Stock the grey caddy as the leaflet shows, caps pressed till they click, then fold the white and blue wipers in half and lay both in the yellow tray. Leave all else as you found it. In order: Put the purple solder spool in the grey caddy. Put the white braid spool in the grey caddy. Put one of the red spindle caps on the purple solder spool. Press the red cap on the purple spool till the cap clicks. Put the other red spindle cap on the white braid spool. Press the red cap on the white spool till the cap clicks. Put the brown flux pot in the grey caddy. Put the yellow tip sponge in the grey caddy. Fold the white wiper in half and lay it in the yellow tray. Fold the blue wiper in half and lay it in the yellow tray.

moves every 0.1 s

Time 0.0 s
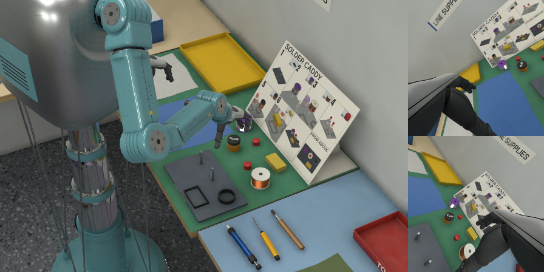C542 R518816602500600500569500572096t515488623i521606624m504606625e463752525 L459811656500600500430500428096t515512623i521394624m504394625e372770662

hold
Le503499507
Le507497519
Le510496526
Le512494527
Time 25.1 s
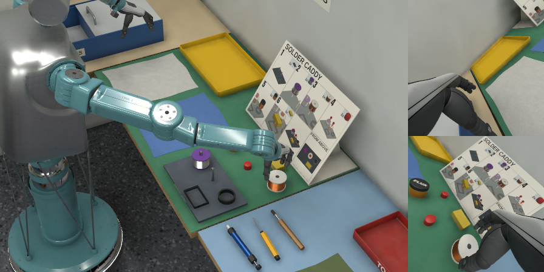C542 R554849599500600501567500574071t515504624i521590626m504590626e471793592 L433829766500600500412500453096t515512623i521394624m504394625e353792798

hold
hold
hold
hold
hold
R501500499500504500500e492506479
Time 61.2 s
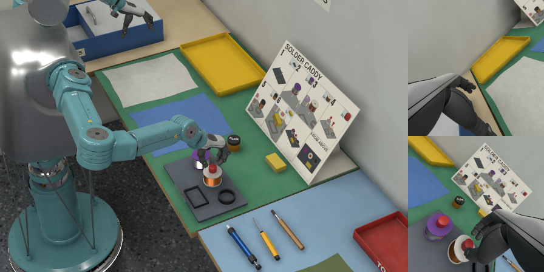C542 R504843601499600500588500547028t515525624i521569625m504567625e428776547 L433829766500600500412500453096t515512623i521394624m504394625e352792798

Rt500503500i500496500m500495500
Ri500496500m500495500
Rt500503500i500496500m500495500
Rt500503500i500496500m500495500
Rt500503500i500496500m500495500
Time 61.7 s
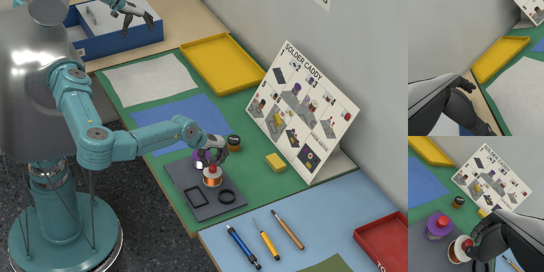C542 R504843601499600500588500547019t516528624i521563625m504561625e428776547 L433829766500600500412500453096t515512623i521394624m504394625e352792798

Rt500503500i500496500m500495500
Rt499503500i500496500m500495500
Rt499504500i500496500m500495500
Rt500504500i500496500m500495500
Rt500504500i500495500m500496500
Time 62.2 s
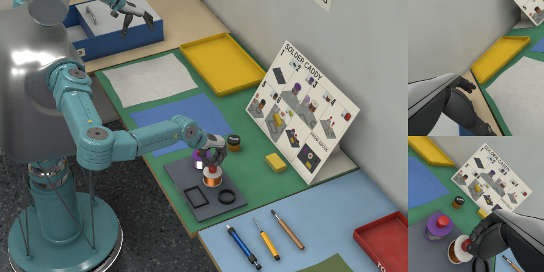C542 R504843601499600500588500547006t515534624i521556625m504552626e428776547 L433829766500600500412500453096t515512623i521394624m504394625e352792798

Rt500504500i500495500
Rt500504500i500495500
R500501500t500504500i500496500
R500503500t500504501
R500506500t500504501
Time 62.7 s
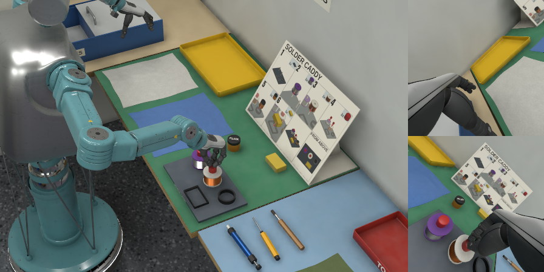C542 R504844601499600500588500547000t515539625i521551626m504550626e428776547 L433829766500600500412500453096t515512623i521394624m504394625e352792798

R500508500t500505500
R499510499t501510496i499493497m500498498
R499513499t502519492i499488495m500495497
R499515499t504532483i498479489m500491495
R499515499t506540477i497474485m501489494
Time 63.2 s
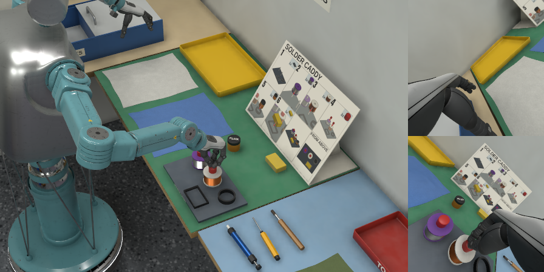C542 R504845602501600501588499547000t514542624i521549625m504546623e428776547 L432829766500600500412501453096t515512623i521394624m504394625e352792798

hold
Rt507537478
Rt505527487i498483491m501497498
R500514498t504522490i499486493m501498499
R500509498t503518492i499489495m501500500
R501504498t503515494i499491496m501500500
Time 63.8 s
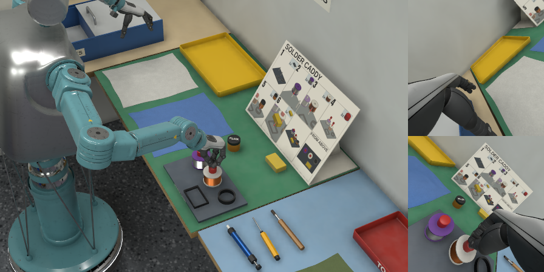C542 R504845602500600500588500547000t514542624i521548625m504546623e428777547 L432830766500600500412500453096t515512623i521394624m504394625e352792798

R501499498
R500495499t502513495i498493497
Rt502506498i500498499m500504501
Rt501492500i501511501m500511501
Rt501482501i500518501m500521502
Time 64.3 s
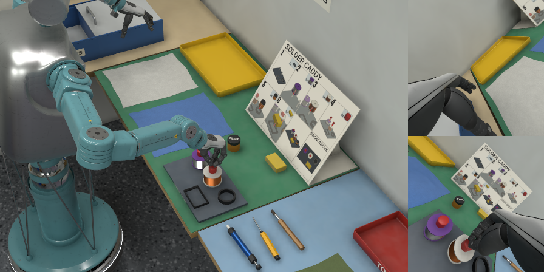C542 R504843601499600500588500547000t514542623i521552625m504551624e428776547 L433829766500600500412500453096t515512623i521394624m504394625e353792798

R500500500t501481501i501518500m500519502
Ri500512500m500512501
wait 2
R500500500
hold
R500501500
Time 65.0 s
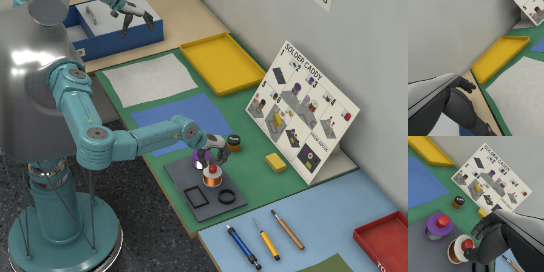C542 R504843601499600500588500547032t515523624i521570626m504570626e428776547 L433829766500600500412500453096t515512623i521394624m504394625e352792798

R500505500
R500510501
R501512501
R501511501
R500507500
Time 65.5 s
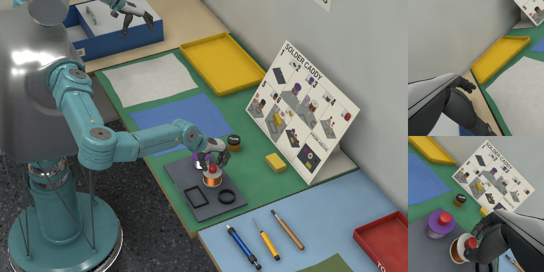C542 R504848602499600500588501547032t515523624i521570626m504570626e429777547 L433829766500600500412500453096t515512623i521394624m504394625e352792798

hold
hold
Rt500503500i500495500m500497500
Rt500505500i500493500m500494500
Rt500505500i500493500
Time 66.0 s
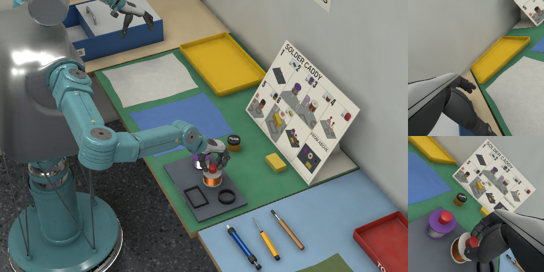C542 R504848601499600500588500547024t516526624i521565626m504566626e429777547 L433829766500600500412500453096t515512623i521394624m504394625e352792798

Rt500504500i500493499m500494499
Rt500504500m500494499
Rt500502499i500497499m500499499
Rt500505498i500495498m500499499
hold
Ri499496499
R500499500
R500497500
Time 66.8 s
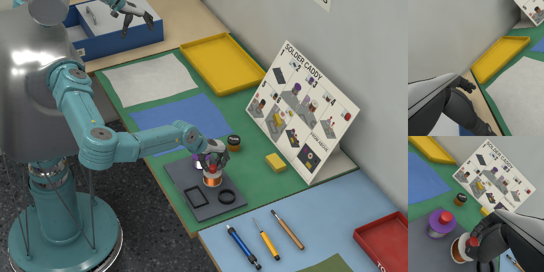C542 R504848602499600500588501547020t515528624i521563626m504564625e429777547 L433829766500600500412500453096t515512623i521394624m504394625e352792798

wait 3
Rt500502500i500498500m500499500
Rt500501500i500499500m500499500
Rt500499500i500501500m500501500
Rt500498500i500502500m500502500
Rt500498500i500503500m500503500
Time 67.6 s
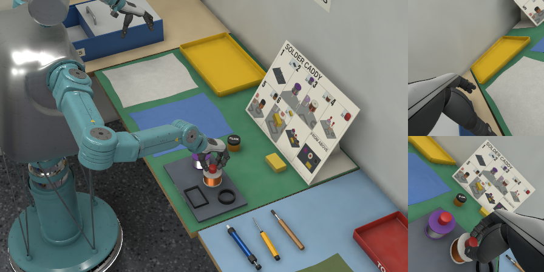C542 R504848602499600500588500547023t515526624i521565626m504565625e429777547 L433829766500600500412500453096t515512623i521394624m504394625e352792798

Rt500497500i500503500m500503500
Ri500506500m500504500
Ri500504499
hold
hold
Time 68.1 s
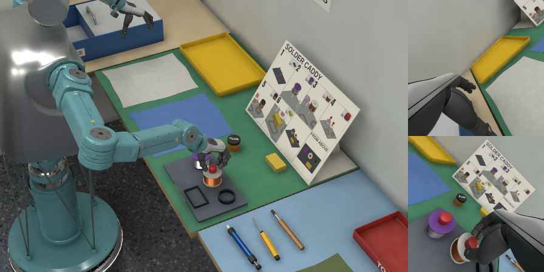C542 R504848601499600500588500547031t515524624i521570625m504570625e429777547 L433829766500600500412500453096t515512623i521394624m504394625e352792798

R501497503t500495500i500505500m500505500
R503490507t500489500i500510500m500511500
R507489517t500487500i500512500m500512500
R513495529
R517502538
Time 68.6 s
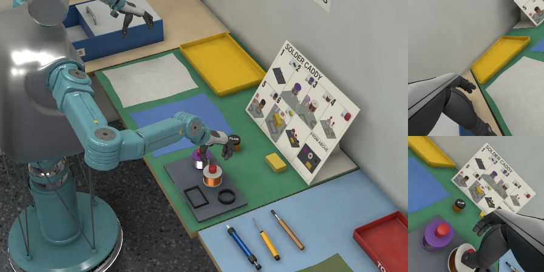C542 R507844609499600500588501547055t515512624i521582625m504582626e434779549 L433829766500600500412500453096t515512623i521394624m504394625e352792798

R520504542
R520504544m500501500
R519504544
R518504542e531513527
R517504538e527511527
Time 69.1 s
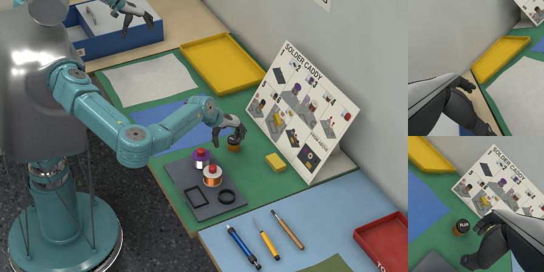C542 R517847631499600500588501547058t515510624i521583625m504583626e452789562 L433829766500600500412500453096t515512623i521394624m504394625e353793798

R514504532e522511525
R510505524e516509520
R507504515e510505513
R503502507
hold
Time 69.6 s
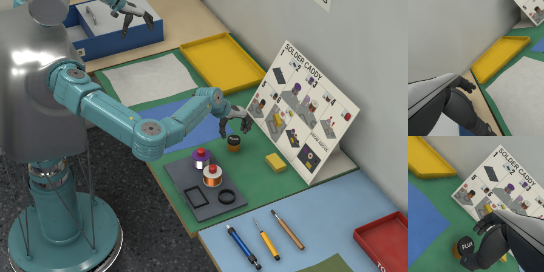C542 R522849643499600500588501547058t515510624i521583625m504583626e460792571 L433829766500600500412500453096t515512623i521394624m504394625e353792798

hold
hold
R500510499
R500520499
R500523499
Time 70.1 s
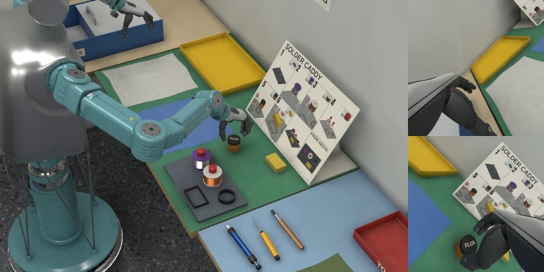C542 R522851642499600500588501547058t515510624i521583625m504583626e460794571 L433829766500600500412500453096t515512623i521394624m504394625e353792798

R501520500
R501512499
hold
hold
Rt500504500i500497500m500497500
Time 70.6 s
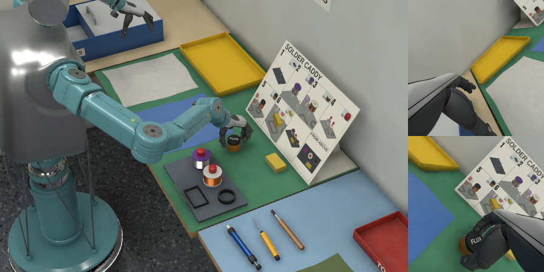C542 R523858642499600500588500547058t515510624i521583625m504583626e460796572 L433829766500600500412500453096t515512623i521394624m504394625e353792798

Rt500506500i500495500m500495500
Ri500495500m500495500
Rt500505500i500495500m500495499
Rt500504500i500495500m500495499
Rt500504500i500495500m500495500
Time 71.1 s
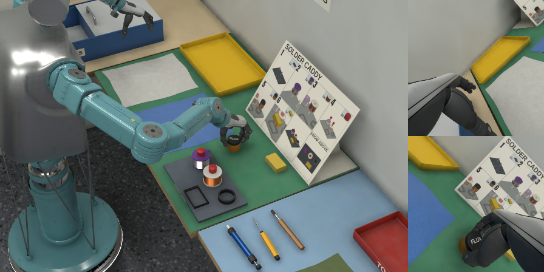C542 R523858642499600500588500547043t515517624i521575625m504575625e460795572 L433829766500600500412500453096t515512623i521394624m504394625e353792798

Rt500503500i500495500m500496500
Rt500503500i500501500m500496500
Rt500499500i500501500m500495500
Rt500503500i500498500m500499500
Rt500509499i500493499m500499499
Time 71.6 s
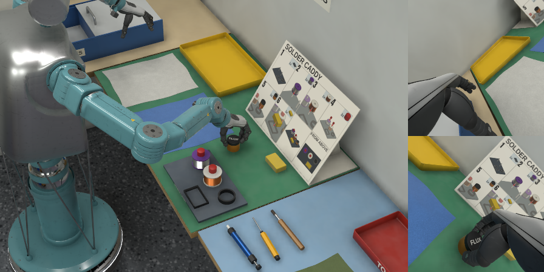C542 R523858642499600500588500547041t515517624i521573625m504572625e460795572 L433829766500600500412500453096t515512623i521394624m504394625e353792798

Rt501516497i500490498m500497498
Rt501516497i500490498m500496499
Rt501516497i499489498m500494499
Rt500510499i499493499m500496500
Rm500496499
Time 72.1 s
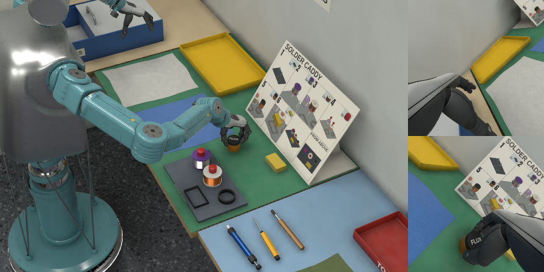C542 R523858642499600500588500547038t515519624i521572625m504572625e460795572 L433829766500600500412500453096t515512623i521394624m504394625e353792798

hold
R500498500t501511498
R500488499
R499478495
R497476480
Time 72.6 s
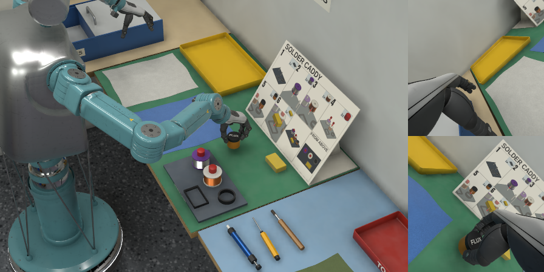C542 R522852640499600500588500547038t515519624i521572625m504572625e459794571 L433829766500600500412500453096t515512623i521394624m504394625e353792798

R496479464t501512498i500492499
R495484454t501513498i500491498m501496499
R494487451t501515497i500490498m501495499
R494488450t501516497
R494487450i499490498
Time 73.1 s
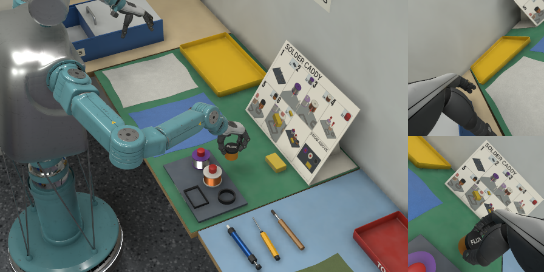C542 R519844616500600500588500547038t515519624i522572625m504572625e446786557 L433829766500600500412500453096t515512623i521394624m504394625e352792798

R494488450
R494488449
R494489449
R494493451e476492488
R495506458
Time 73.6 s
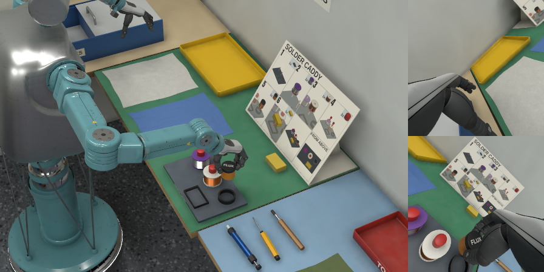C542 R516839589500600501588500547038t515519624i521572625m504572625e432779548 L433829766500600500412500453096t515512623i521394624m504394625e352792798

R497519468
R498525481
R499522492
R499513498t501511498i499493499m500496499
R500505500
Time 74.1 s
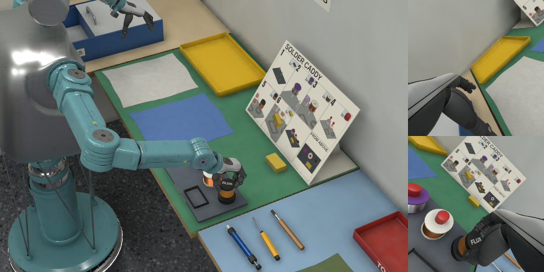C542 R515849582499600500588500547038t515519624i521572625m504572625e430779548 L433829766500600500412500453096t515512623i521394624m504394625e352792798

hold
hold
R499505501
R499511501
R499514501
